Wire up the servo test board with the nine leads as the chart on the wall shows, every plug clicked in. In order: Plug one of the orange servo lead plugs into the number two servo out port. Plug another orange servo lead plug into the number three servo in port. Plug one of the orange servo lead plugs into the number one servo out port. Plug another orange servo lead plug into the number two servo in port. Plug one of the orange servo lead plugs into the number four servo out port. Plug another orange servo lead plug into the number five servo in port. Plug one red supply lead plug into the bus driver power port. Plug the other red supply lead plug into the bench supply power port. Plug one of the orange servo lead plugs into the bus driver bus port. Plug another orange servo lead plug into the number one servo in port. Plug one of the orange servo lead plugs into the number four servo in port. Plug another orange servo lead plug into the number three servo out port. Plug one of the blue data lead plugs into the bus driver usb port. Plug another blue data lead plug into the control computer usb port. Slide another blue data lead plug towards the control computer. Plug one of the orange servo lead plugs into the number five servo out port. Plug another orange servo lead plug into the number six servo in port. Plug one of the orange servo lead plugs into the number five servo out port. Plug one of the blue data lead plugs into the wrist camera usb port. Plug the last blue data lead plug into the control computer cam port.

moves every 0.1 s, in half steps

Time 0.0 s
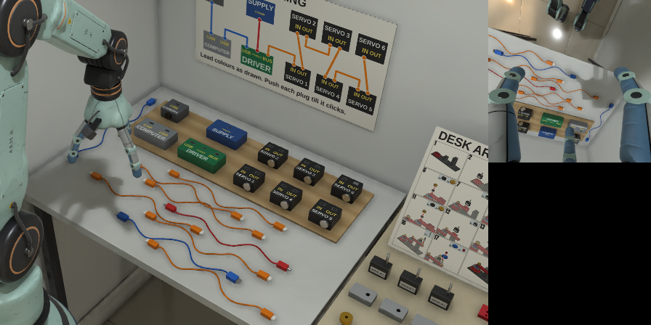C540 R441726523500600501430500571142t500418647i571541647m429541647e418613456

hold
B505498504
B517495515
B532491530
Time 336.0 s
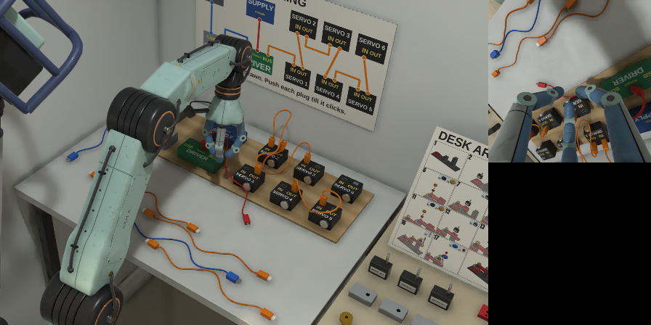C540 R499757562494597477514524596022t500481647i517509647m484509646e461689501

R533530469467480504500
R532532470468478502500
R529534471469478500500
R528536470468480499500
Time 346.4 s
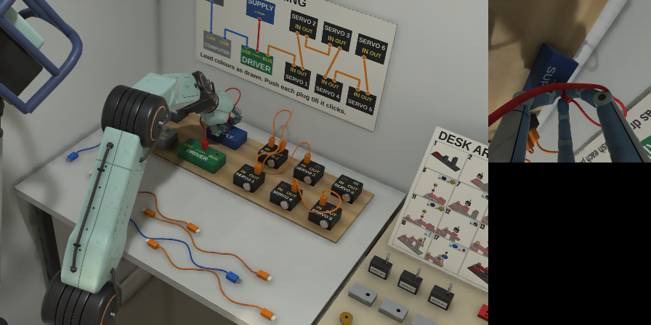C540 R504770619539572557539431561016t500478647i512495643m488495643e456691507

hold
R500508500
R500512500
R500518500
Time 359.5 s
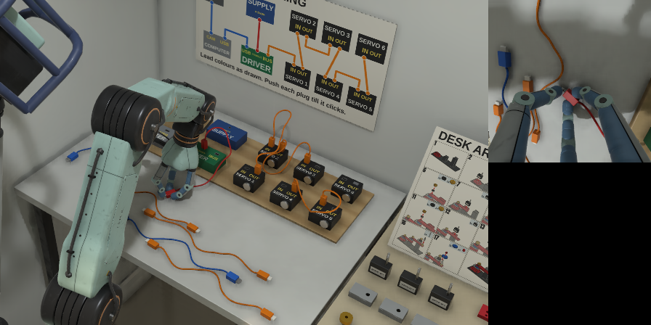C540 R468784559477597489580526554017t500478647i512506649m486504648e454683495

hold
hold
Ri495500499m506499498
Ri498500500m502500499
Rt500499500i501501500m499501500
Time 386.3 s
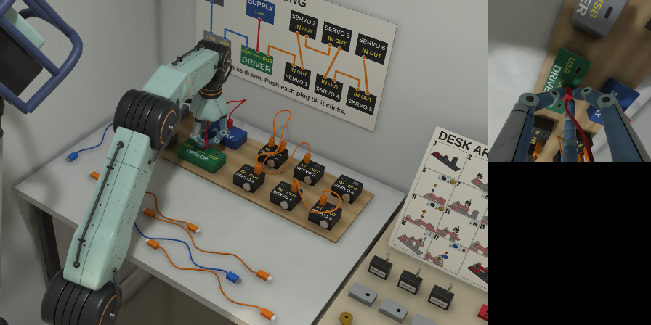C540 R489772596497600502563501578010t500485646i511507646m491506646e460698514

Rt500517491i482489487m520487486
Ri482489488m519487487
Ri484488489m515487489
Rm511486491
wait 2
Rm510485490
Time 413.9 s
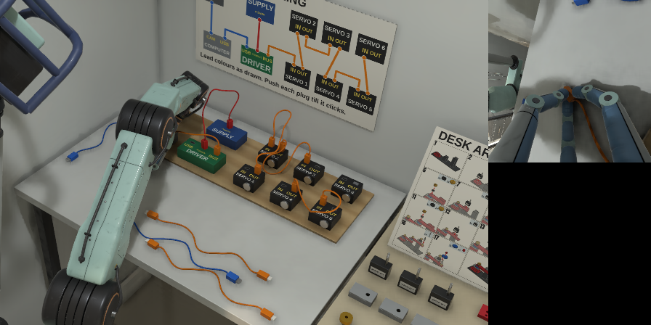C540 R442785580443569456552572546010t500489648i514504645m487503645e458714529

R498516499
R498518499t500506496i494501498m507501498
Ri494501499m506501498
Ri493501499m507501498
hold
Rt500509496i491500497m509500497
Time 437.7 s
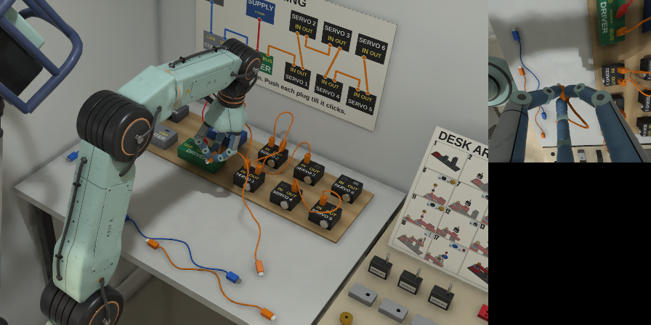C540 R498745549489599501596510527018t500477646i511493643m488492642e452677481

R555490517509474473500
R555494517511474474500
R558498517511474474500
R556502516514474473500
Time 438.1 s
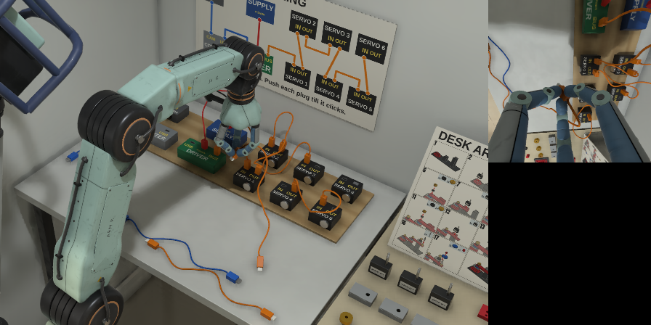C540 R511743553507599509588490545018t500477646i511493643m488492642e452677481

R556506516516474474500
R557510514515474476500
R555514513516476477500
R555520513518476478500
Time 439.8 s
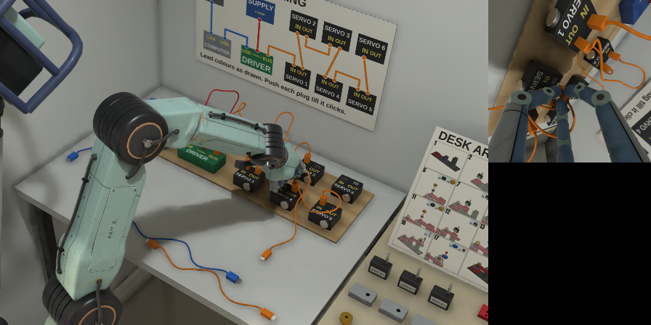C540 R539767561529576558540436565018t500477646i511493643m488492642e458679481

R496504500499502497500
R491508499499506495500
R494508499499504495500
R497508501
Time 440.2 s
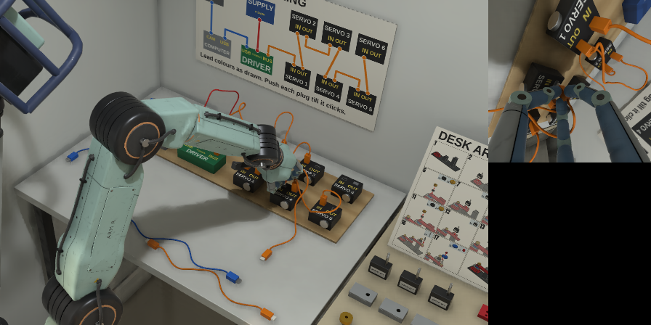C540 R538768561532576556539435565018t500477646i511493643m488492642e457679481

R500510500
R500510500
R500510500
R500510500
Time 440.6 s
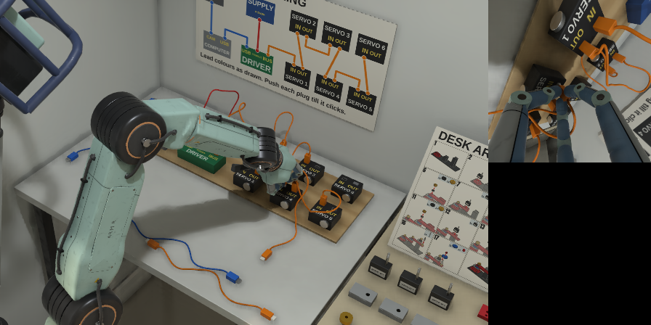C540 R538769561533576556539435565018t500477645i511493643m488492642e457679482

hold
R500508500
hold
hold
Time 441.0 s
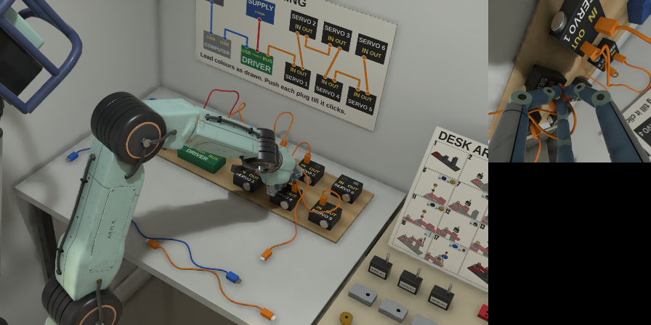C540 R538770561533576556539435565018t500477645i511493643m488493642e457679482

R500512500
R500518500
R501522503
R501524503
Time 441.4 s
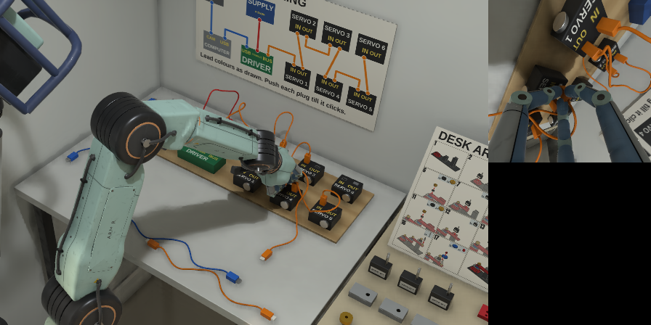C540 R538770561533575557539434565017t500478645i512493643m489493642e457679482

R501522503
hold
hold
R501522505
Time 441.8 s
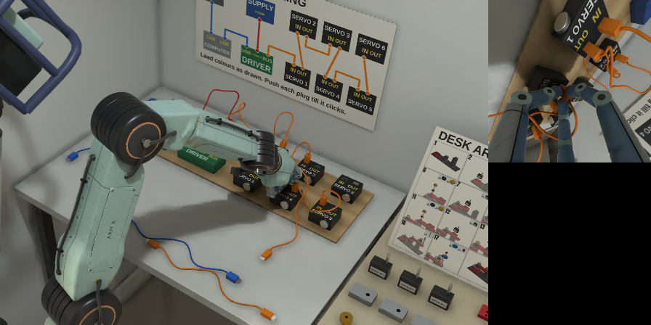C540 R538771560534575557539434565016t500478645i512494643m489494643e457679482

R501526505
hold
hold
hold
R501504505
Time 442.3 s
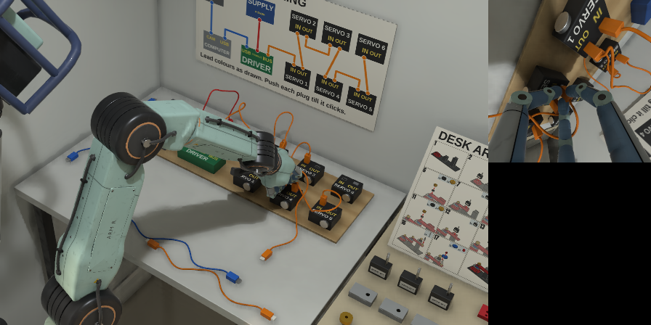C540 R538771560534575557538434565016t500478645i512495643m489495643e458679482

R501486505
R502476504
R500474500
R500486500
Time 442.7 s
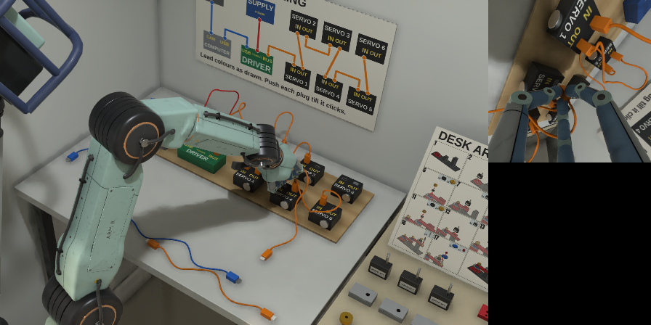C540 R538767561533576556539435565017t500478645i512494643m489493642e456678481

hold
hold
R500498500
R500500500
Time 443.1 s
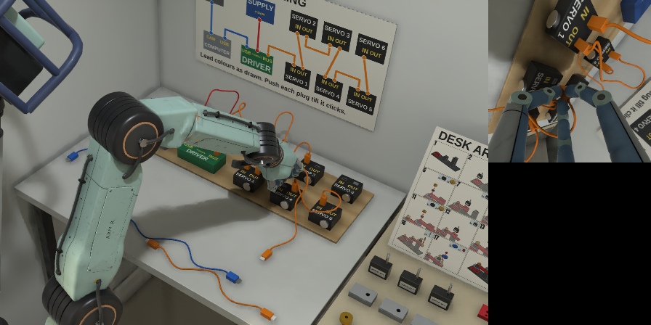C540 R538766561532576556539435565017t500478645i512494643m489493642e456678481

R500506500501504498500
R498512499500506496500
R497510498500504496500
R498508499
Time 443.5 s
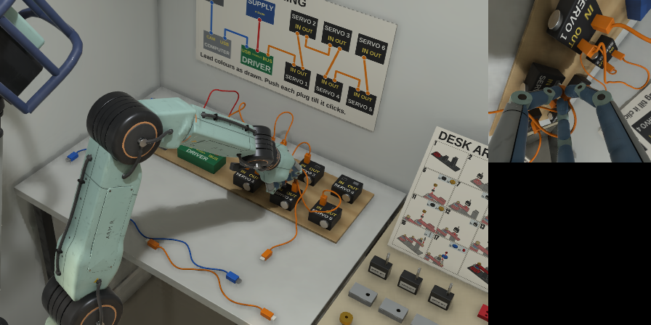C540 R538768561536575556540434563017t500478645i512494643m489493642e456678481

R499508502
R499512502
R500510500
R500508500
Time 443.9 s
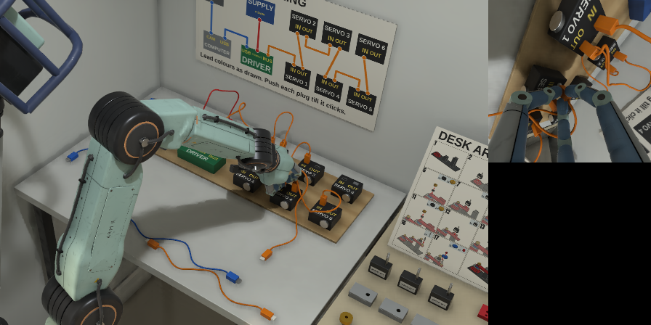C540 R538770561536575556540434563017t500478645i512494643m489493642e456678481

R500508500
hold
hold
R500512500
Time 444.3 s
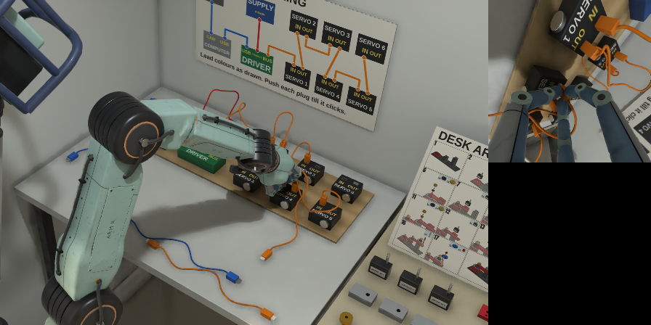C540 R538770561536575556539433563017t500478645i512494643m489493642e456678481

R500516500
R500520500
R501524503
hold
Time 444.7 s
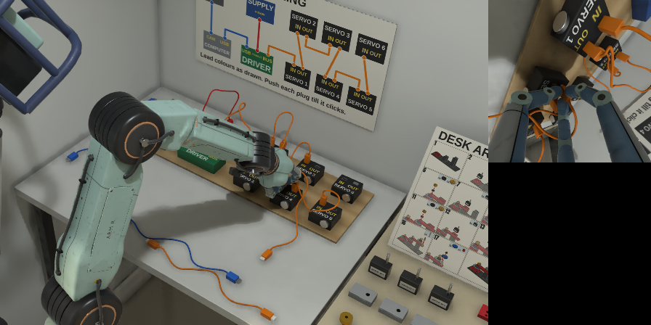C540 R538771560537574556539433563016t500478645i512494643m489494643e457679481

hold
hold
R501502503
R501484503
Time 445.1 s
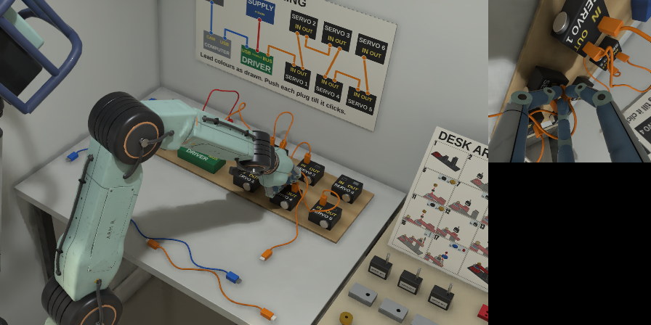C540 R538770560536575556539434564017t500478645i512494643m489493643e456678481

R502476504
R500474500
R500486500
hold
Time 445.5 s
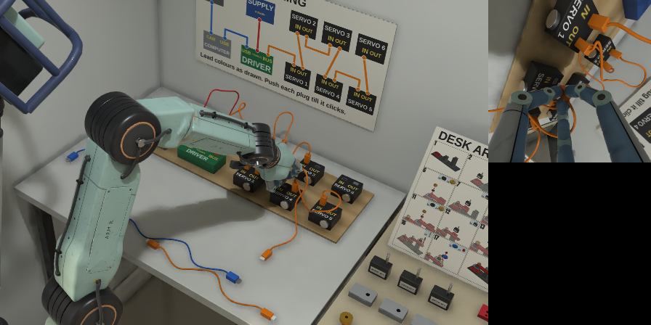C540 R538766561536575556540434564017t500478645i512494643m488493642e455678480

hold
R500498500
hold
R500504500499500502500
R499510502498498503500
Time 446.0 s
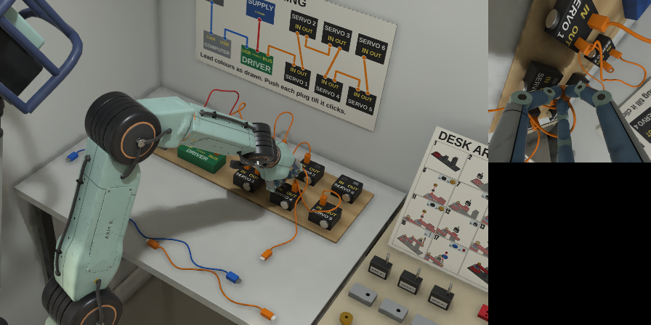C540 R538766561535575556540434564017t500478645i512494643m488493642e455678480

R499512502
R500510500
R500510500
R500510500
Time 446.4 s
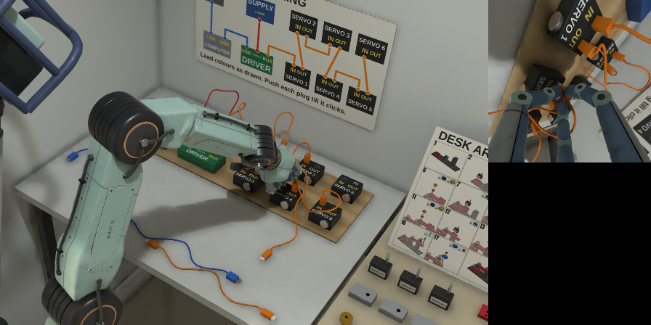C540 R538769561534576555540435564017t500478645i512494643m488493642e456678481

R500510500
R500508500
R500508500
hold
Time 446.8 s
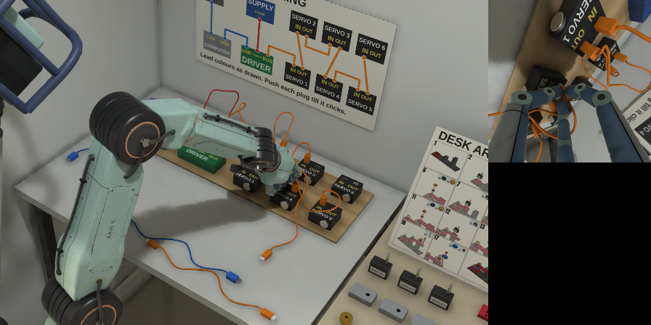C540 R538770561534576556540435564017t500478645i512494643m488493642e457679481

hold
R500512500
R500516500
R499520502
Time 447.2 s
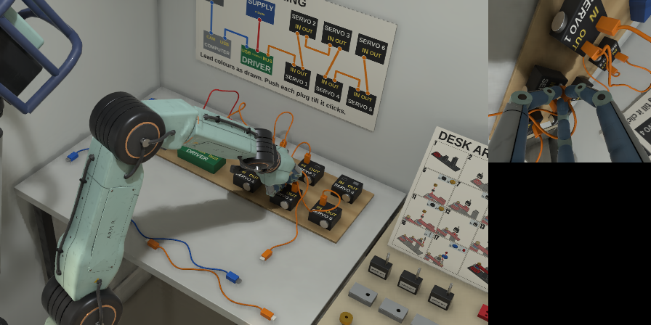C540 R538770560535575556540434564017t500478645i512494643m489493643e457679481

R499524502
hold
hold
hold
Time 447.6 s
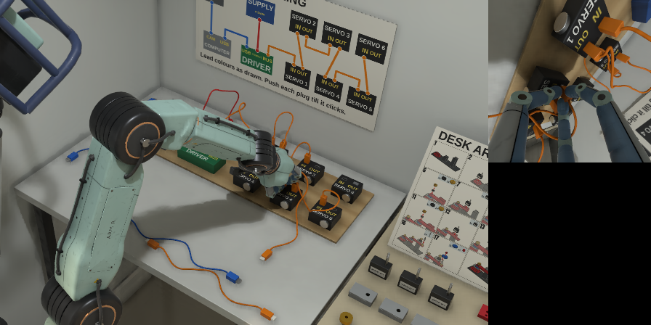C540 R538771560535575556539434564016t500478645i512494643m489494643e457679482

R498512503497500501500
R496506502492500498500
R498504503489500495500
R497504505487500494500
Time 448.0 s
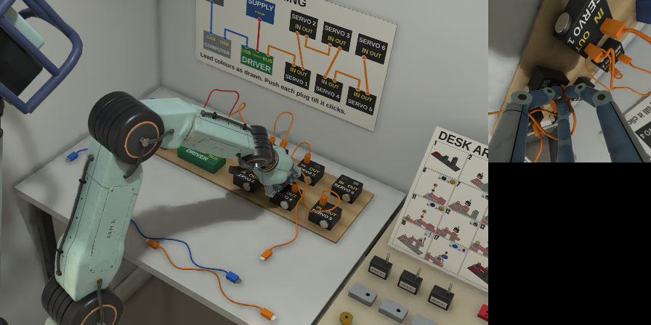C540 R537771560537577552538436567016t500478645i512494643m489493643e456679481

R497510505490500496500
R498516503
R501520503
R501524503
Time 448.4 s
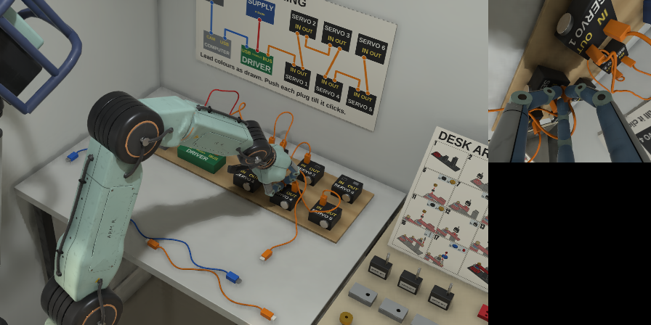C540 R537771561539578549536438569016t500478645i511494643m488493643e456679482

R501524503
hold
hold
R501510503t500503501i485501492m515502492
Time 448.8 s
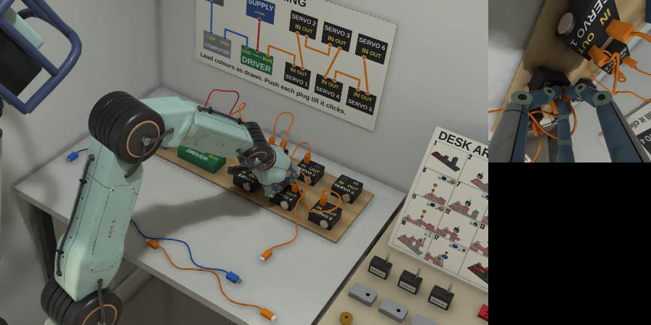C540 R537772561540578549536438569016t500478645i511495643m488494643e457679482

R501504503i510514504m492517504
R501502503i511517505m491519505
R498500503i512516505m491518505
Ri503509502m494514502
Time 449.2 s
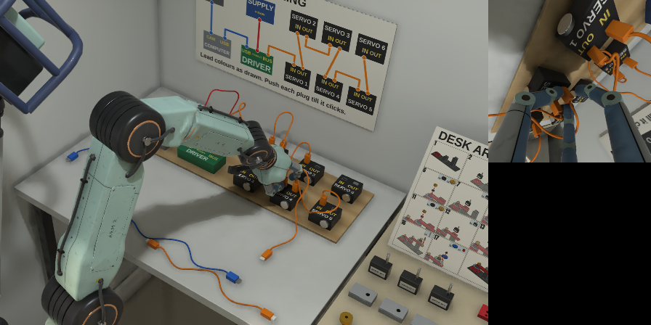C540 R537772561539578549537439570027t500480646i520510647m481511647e457679482

R498496499i497501500m501501500
R496494495i495497499m504496499
R492492490m505493499
R486490484m503496499
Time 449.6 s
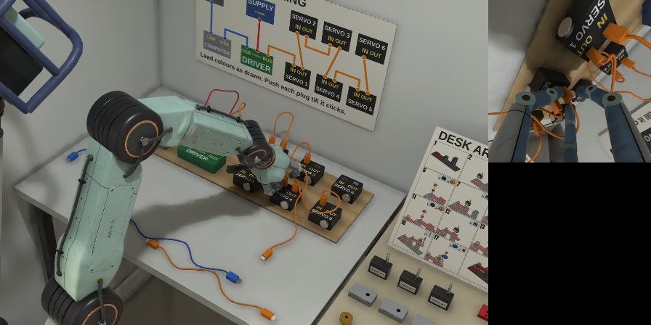C540 R536771560539578549537439570025t500481646i517510647m482511647e455678481

R485484479
R482466475499500502500
R483448471495500504500
R484438453489504510500
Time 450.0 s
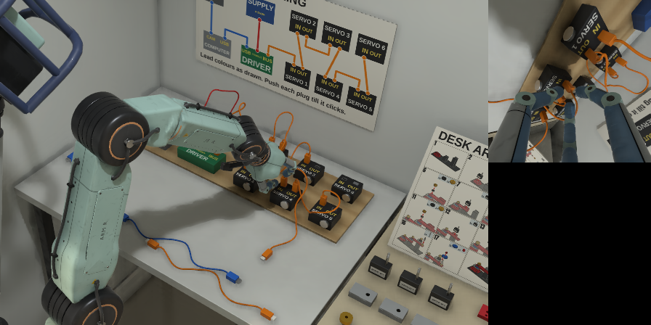C540 R532764555538579548538440570023t500481646i517510647m484510646e449675476

R486436438483506516500
R492452432477506519500
R498474433473506521500
R503496441472506523500
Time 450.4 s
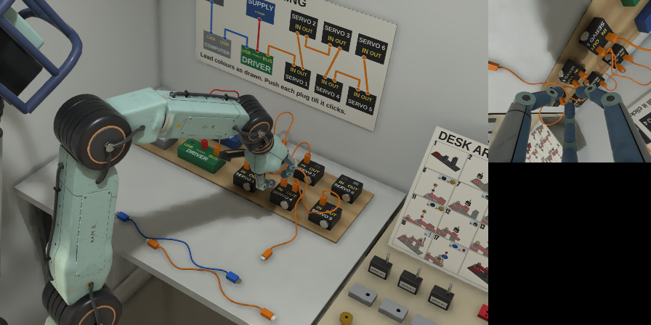C540 R530754541528590534547456576023t500481646i517510647m484510646e444674472

R505508449472504523500
R507516458470504522500
R507518465470504522500
R506522471469504523500
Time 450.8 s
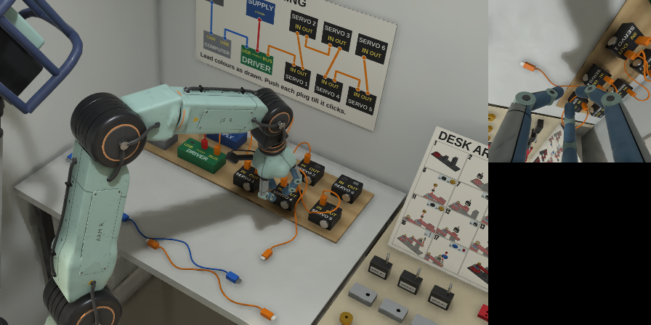C540 R530756530514598514555481581023t500481646i517510647m484510646e451676476

R507522474469502523500
R506524478472502523500
R505524480472504523500
R506524483470504522500
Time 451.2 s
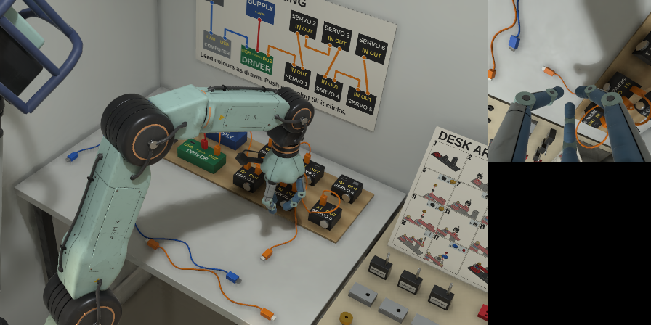C540 R531761524496600493558508581023t500481646i517510647m484510646e462681483

R505526484470502522500
R504526486470502522500
R503526488470502522500
R505526489472502523500
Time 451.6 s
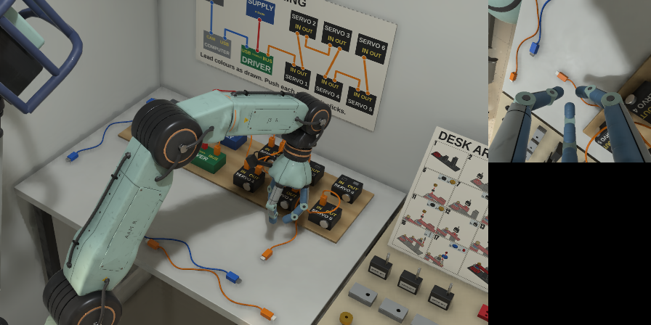C540 R531766521480594472556535575023t500481646i517510647m484510646e474689491

R504526490472504523500
R504528490470504522500
R501528491470502522500
R500528493472502523500
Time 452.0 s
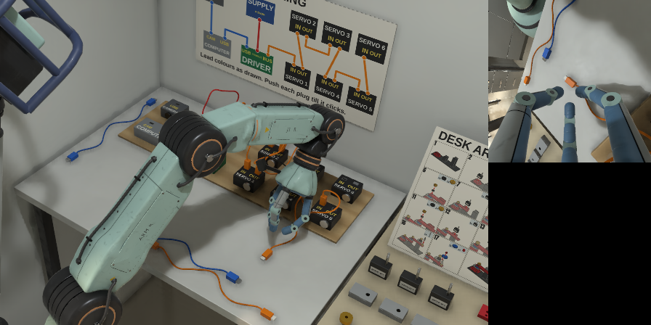C540 R532772518464581454550558564023t500481646i517510647m484510646e485701499

R499528495473502521500
R501530494482502515500
R499528495491502506500
R498518496
